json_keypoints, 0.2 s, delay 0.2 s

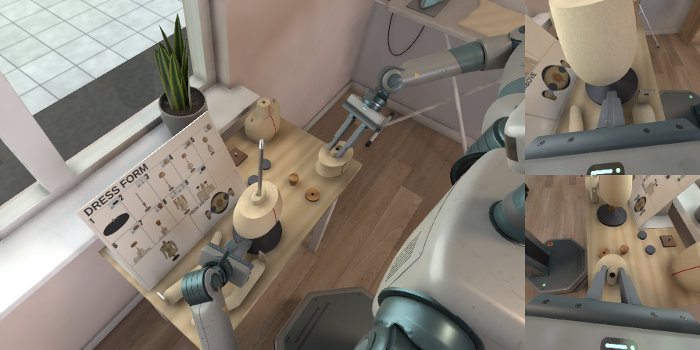R 417 -325 123, 16 61 -78, 97 -25 0, 28. L 458 66 29, 13 -75 -65, -99 -17 -1, 0. Base. Camera 194 383 948, 34 -48 -81, -79 -62 4
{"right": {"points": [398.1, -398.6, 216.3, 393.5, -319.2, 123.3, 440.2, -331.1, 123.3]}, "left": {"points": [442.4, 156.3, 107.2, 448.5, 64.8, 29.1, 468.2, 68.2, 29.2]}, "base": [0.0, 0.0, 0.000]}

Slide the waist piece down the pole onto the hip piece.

{"right": {"points": [412.8, -344.4, 318.6, 416.3, -268.1, 225.5, 436.1, -271.7, 225.5]}, "left": {"points": [442.8, 154.1, 100.6, 448.4, 63.3, 21.7, 468.1, 66.8, 21.6]}, "base": [0.0, 0.1, 0.000]}
